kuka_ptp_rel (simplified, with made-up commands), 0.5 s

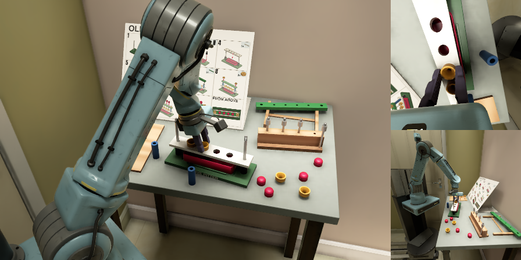R joints 8 35 40 120 -69 55 -58, 474 121 78, 10 -24 -97, -92 -40 0, 27. Torso joints 523. Base. Camera -27 -457 736, 50 60 -62, 75 -66 -3

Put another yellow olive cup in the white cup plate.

PTP_REL {A1 0.09, A2 -0.23, A3 0.11, A4 0.20, A5 0.11, A6 -0.02, A7 0.01}
GRIP(41.6)
